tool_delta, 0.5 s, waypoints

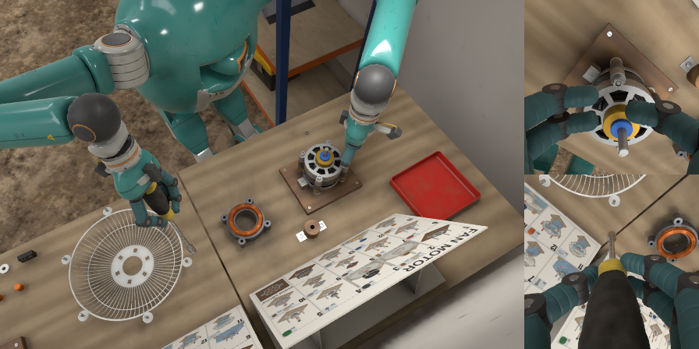R -200 669 275, 23 94 -26, 27 19 94, 15, tips 0 -17 145, 12 15 146, -12 16 146. L 183 778 469, -2 100 0, -40 -1 -91, 20, tips 0 19 129, 12 -18 131, -12 -18 130. Base. Camera 930, -2 88 47, 100 3 0

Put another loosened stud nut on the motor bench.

R500501500500500500485t500521490i500484493m500483493 L509507529499501508501t500500500i500500500m500499501 B500500500
